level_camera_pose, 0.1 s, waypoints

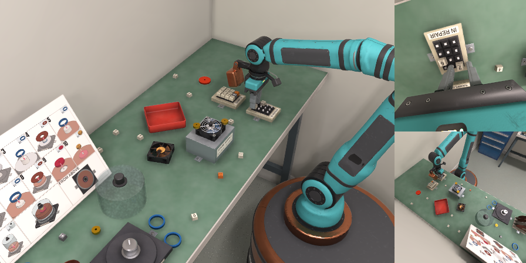R 215 967 1304, 0 100 0, -54 0 -84, 30. Base. Camera 1817, 0 65 76, 100 1 0
R554742576500600500446500416030 B500500500

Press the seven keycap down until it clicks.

R552741572500600500447500415030
